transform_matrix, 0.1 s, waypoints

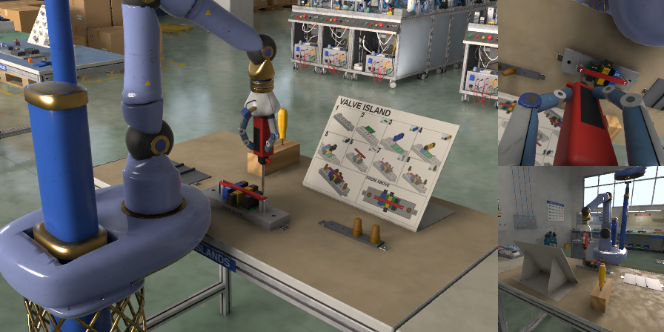R 350 -92 219, 6 3 -100, 20 98 4, 38, tips 0 -23 144, 23 15 145, -29 10 146. Base. Camera -696 -1105 716, 65 67 -36, 71 -70 0
matrix: -0.977 0.201 0.065 0.350 0.203 0.979 0.026 -0.092 -0.058 0.039 -0.998 0.219; gripper: 0.038; thumb: 0.000 -0.023 0.144; index: 0.023 0.015 0.145; middle: -0.029 0.010 0.146
base: 0.000 0.000 0.000

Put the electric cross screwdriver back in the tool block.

matrix: -0.976 0.207 0.064 0.348 0.210 0.977 0.030 -0.092 -0.056 0.042 -0.998 0.221; gripper: 0.024; thumb: 0.000 -0.001 0.133; index: -0.006 -0.003 0.126; middle: 0.007 -0.004 0.126
